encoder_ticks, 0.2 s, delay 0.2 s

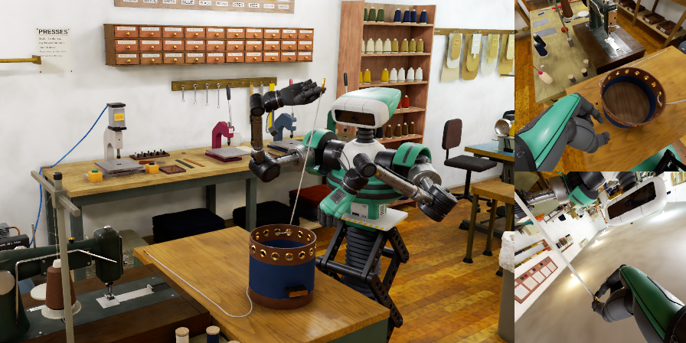R joints 85 10 -23 76 144 -73 -144, 412 35 1522, 10 90 43, -99 15 -7, 0, tips 15 36 124, 17 55 125, 7 45 63, -10 42 56, -22 42 51. L joints 82 41 -50 79 89 -95 27, 538 169 1140, -43 -30 -85, -89 33 33, 8, tips 15 -30 125, 15 -64 126, 7 -43 74, -10 -40 66, -22 -39 60. Torso joints 296. Base. Camera 1899 1003 1708, -75 -62 -25, -64 77 2
3015,2163,1788,2913,3690,1212,407,0,15,36,124,17,55,125,7,45,63,-10,42,56,-22,42,51,2978,2517,1480,2948,3063,969,2354,8,15,-30,125,15,-64,126,7,-43,74,-10,-40,66,-22,-39,60,296,0,0,2048

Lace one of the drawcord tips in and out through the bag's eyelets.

3247,2164,1738,2815,3623,1359,477,0,17,46,121,18,45,122,7,45,63,-10,42,56,-21,42,51,2984,2517,1482,2948,3065,964,2357,8,15,-31,125,15,-64,126,7,-43,74,-10,-40,66,-21,-39,59,293,0,0,2048
